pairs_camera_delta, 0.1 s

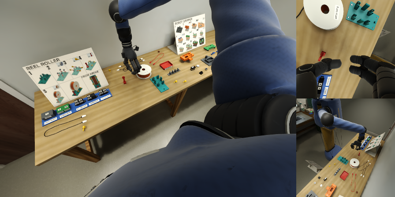R -111 -192 800, 9 72 69, 68 46 -57, 20, tips 0 -22 159, 15 20 160, -15 20 160. Base. Camera 1560, 0 -57 -82

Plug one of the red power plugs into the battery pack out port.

position x=+31 y=-40 z=+39 rotation rx=+1.9 ry=-3.6 rz=-2.4 grip=+1 thumb thumb_x=+0 thumb_y=+0 thumb_z=-1 index index_x=+0 index_y=+0 index_z=+0 middle middle_x=+0 middle_y=+0 middle_z=-1 | base forward=+0 left=+0 turn_left=+0.0
